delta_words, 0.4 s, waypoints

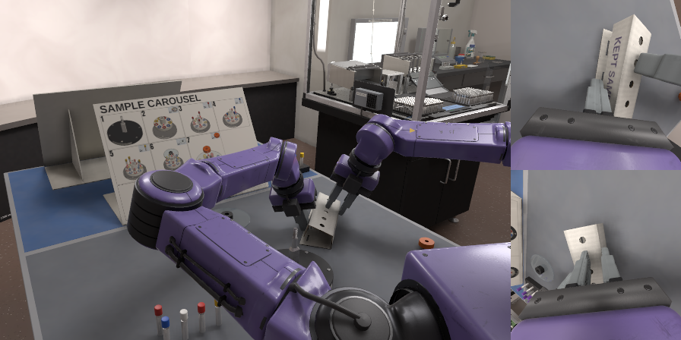R 199 460 881, -30 91 27, 89 37 -26, 23. L 120 494 852, 34 89 30, 93 -26 -28, 0. Base. Camera 511, 0 39 92, 100 -1 0

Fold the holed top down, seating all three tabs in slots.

R left 4 down 11 away 2 tipnear 1 tipright 5 close 1 L right 1 down 6 cw 6 B500500500
